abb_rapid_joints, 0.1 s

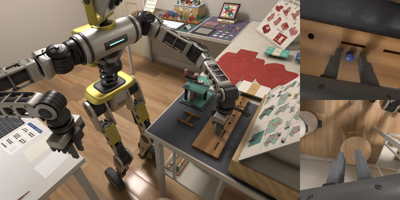R joints 70 92 -69 130 -89 90 8, 301 -358 194, 0 0 -100, -50 87 0, 20. L joints 62 22 -68 61 -117 86 -138, 547 168 30, 0 0 -100, 12 -99 0, 32. Torso joints 444. Base. Camera 763 -420 715, -57 50 -65, 71 70 -8
T_ROB_R: MoveAbsJ [70.1,91.7,-69.2,129.7,-88.9,90.3,8.3], vmax, fine, tool0;
T_ROB_R: g_MoveTo 19.9;
T_ROB_L: MoveAbsJ [61.7,22.3,-68.4,61.1,-117.3,85.6,-138.3], vmax, fine, tool0;
T_ROB_L: g_MoveTo 32.0;
Set_torso [443.7];
Set_base [0.0,0.0,0.0];

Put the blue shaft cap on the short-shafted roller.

T_ROB_L: MoveAbsJ [61.6,22.2,-68.5,60.9,-117.3,85.5,-138.3], vmax, fine, tool0;
T_ROB_L: g_MoveTo 0.0;
Set_base [0.0,-0.1,0.0];
